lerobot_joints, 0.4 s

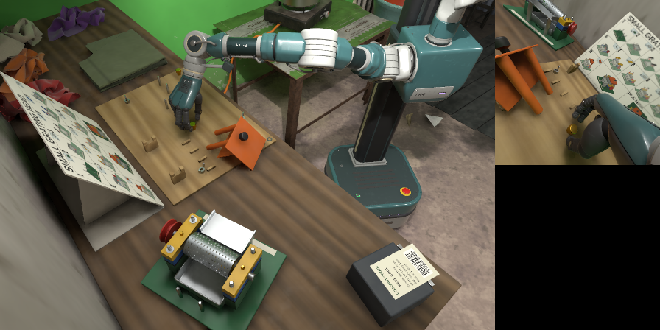R joints 137 47 79 61 88 77 98, 210 -783 841, 0 0 -100, 83 -56 0, 34, tips 15 22 124, 24 72 125, 6 71 125, -10 40 66, -21 39 60. Torso joints 397. Base. Camera 991 -667 1556, -64 4 -77, 8 100 -2
{"j1.pos": 137.1, "j2.pos": 46.8, "j3.pos": 78.6, "j4.pos": 61.4, "j5.pos": 87.8, "j6.pos": 76.7, "j7.pos": 97.9, "grip.pos": 35, "thumb_x.pos": 15.1, "thumb_y.pos": 22.4, "thumb_z.pos": 124.2, "index_x.pos": 23.6, "index_y.pos": 71.6, "index_z.pos": 125.1, "middle_x.pos": 6.2, "middle_y.pos": 71.0, "middle_z.pos": 125.3, "ring_x.pos": -9.8, "ring_y.pos": 40.1, "ring_z.pos": 66.3, "little_x.pos": -21.2, "little_y.pos": 39.1, "little_z.pos": 59.7, "t1.pos": 397.3, "forward.pos": 0.0, "left.pos": 0.0, "turn_left.pos": 0.0}

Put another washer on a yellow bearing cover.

{"j1.pos": 136.3, "j2.pos": 46.8, "j3.pos": 79.7, "j4.pos": 62.8, "j5.pos": 88.3, "j6.pos": 75.6, "j7.pos": 96.6, "grip.pos": 35, "thumb_x.pos": 15.3, "thumb_y.pos": 22.0, "thumb_z.pos": 124.0, "index_x.pos": 23.6, "index_y.pos": 71.7, "index_z.pos": 125.1, "middle_x.pos": 6.2, "middle_y.pos": 71.0, "middle_z.pos": 125.4, "ring_x.pos": -9.9, "ring_y.pos": 41.0, "ring_z.pos": 65.9, "little_x.pos": -20.5, "little_y.pos": 39.1, "little_z.pos": 59.2, "t1.pos": 397.3, "forward.pos": 0.1, "left.pos": -0.1, "turn_left.pos": 0.0}
